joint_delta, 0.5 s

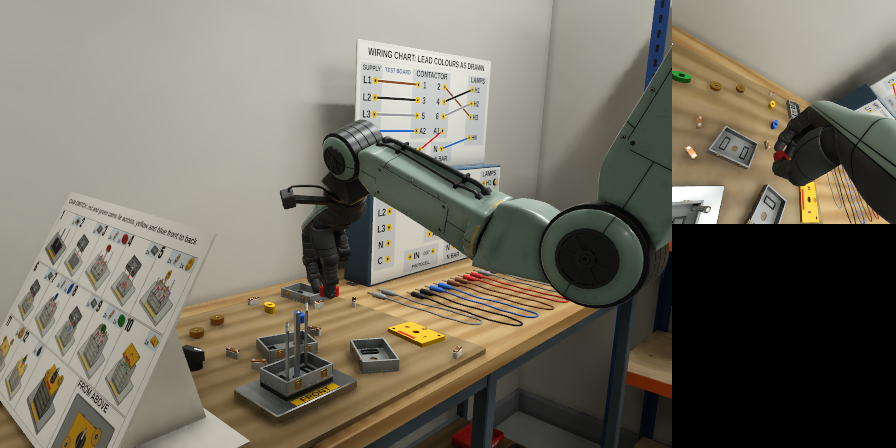R joints -24 17 94 -21 -79 25, 647 190 128, 0 -10 -100, 100 -7 1, 12, tips 19 41 148, 30 72 150, 8 72 150, -14 52 67. Torso joints 788. Base. Camera -166 519 399, 90 -38 -19, -39 -92 2

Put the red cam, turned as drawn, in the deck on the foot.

R478455621611468313488t500509498i499497499m500494498r500500500
